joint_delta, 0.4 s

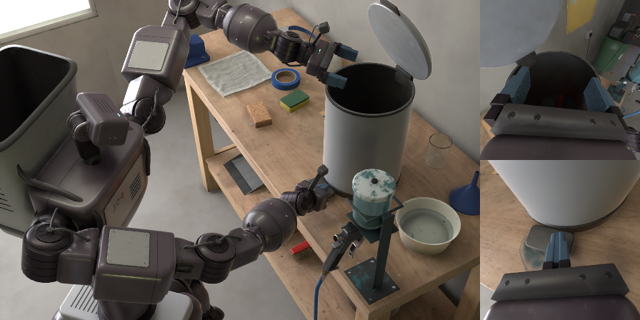R joints 84 -8 -85 48 -127 11 28, 594 379 37, 32 83 -46, 93 -36 0, 0. L joints 46 115 -38 112 -136 16 59, 621 499 411, 97 -5 -24, -10 -97 -21, 94. Torso joints 234. Camera 816 -778 1313, -28 66 -69, 94 32 -8

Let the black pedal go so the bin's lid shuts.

R504494485487520495495500 L456639518582712535481500 T499
